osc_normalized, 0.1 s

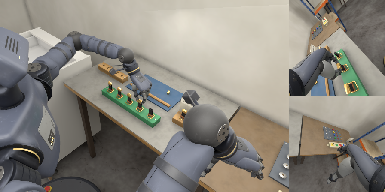R 579 -320 333, 0 0 -100, 100 0 0, 96, tips 15 -12 123, 21 106 124, 4 106 125, -13 107 122, -28 104 102. L 490 212 91, 0 0 -100, -59 81 1, 9, tips 15 -30 124, 15 -62 125, 6 -45 63, -10 -43 56, -22 -42 51. Base. Camera 313 -547 802, 19 73 -66, 97 -22 3

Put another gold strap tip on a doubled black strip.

[0.000, 0.000, 0.000, 0.000, 0.000, 0.000, -1.00, 0.000, 0.000, 0.000, 0.000, 0.000, 0.000, 0.000, 0.000, 0.000, 0.000, 0.000, 0.000, 0.000, 0.000, 0.000, -0.001, -0.002, -0.007, 0.000, 0.000, 0.000, 1.00, 0.000, 0.000, 0.000, 0.000, 0.000, 0.000, 0.000, 0.000, 0.000, 0.000, 0.000, 0.000, 0.000, 0.000, 0.000, 0.000, 0.000, 0.000]
